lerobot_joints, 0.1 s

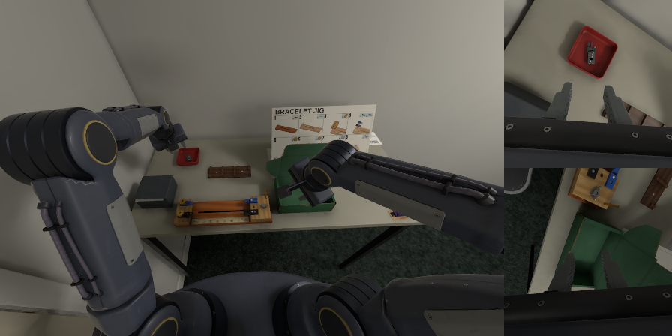R joints -21 -5 3 127 -32 49 102, 354 -158 212, 35 5 -94, 82 46 33, 36. L joints -21 35 -32 86 -4 36 -158, 611 260 161, 42 4 -91, 40 -90 14, 42. Torso joints 530. Base. Head -3 50. Camera 49 -4 689, 64 -3 -77, -5 -100 0
{"right_j1.pos": -20.9, "right_j2.pos": -4.6, "right_j3.pos": 3.3, "right_j4.pos": 127.5, "right_j5.pos": -31.5, "right_j6.pos": 48.7, "right_j7.pos": 101.7, "right_grip.pos": 32, "left_j1.pos": -20.8, "left_j2.pos": 35.3, "left_j3.pos": -31.5, "left_j4.pos": 85.5, "left_j5.pos": -3.9, "left_j6.pos": 36.4, "left_j7.pos": -157.5, "left_grip.pos": 38, "t1.pos": 529.9, "forward.pos": 0.0, "left.pos": 0.0, "turn_left.pos": 0.0, "pan.pos": -3.1, "tilt.pos": 50.0}

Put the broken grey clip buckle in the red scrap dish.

{"done": true}
